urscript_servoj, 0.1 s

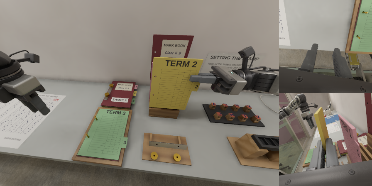R joints 102 67 -118 100 13 58 74, 433 -153 232, 4 100 0, 99 -4 -10, 5. L joints 142 83 -129 127 -78 97 -150, 315 337 166, 0 0 -100, -21 -98 0, 32. Torso joints 369. Base. Head 4 42. Camera 124 6 429, 74 5 -67, 7 -100 0
servoj([1.7777, 1.1707, -2.0634, 1.7540, 0.2296, 1.0045, 1.2998]) # right
rq_move(242) # right
servoj([2.4839, 1.4489, -2.2531, 2.2122, -1.3530, 1.6908, -2.6119]) # left
rq_move(182) # left
set_torso([0.369])
set_base([0.000, 0.000, 0.0000])
set_head([0.0697, 0.7325])

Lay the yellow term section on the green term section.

servoj([1.8232, 1.2138, -2.1115, 1.9094, 0.2467, 0.9001, 1.5513]) # right
rq_move(255) # right
set_head([0.0692, 0.7308])
